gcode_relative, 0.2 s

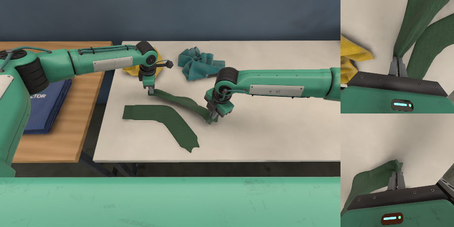R 504 -188 56, -1 0 -100, -85 -53 0, 3. L 647 89 56, 0 0 -100, -100 -1 0, 4. Base. Head 0 57. Camera 126 -1 664, 54 0 -84, 0 -100 0

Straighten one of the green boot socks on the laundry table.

T1 G91 G1 X-15.8 Y19.7 Z0.3 A0.0 B0.0 C0.0 S0.0
T2 G91 G1 X-15.5 Y19.5 Z0.8 A0.0 B0.0 C0.0 S0.9
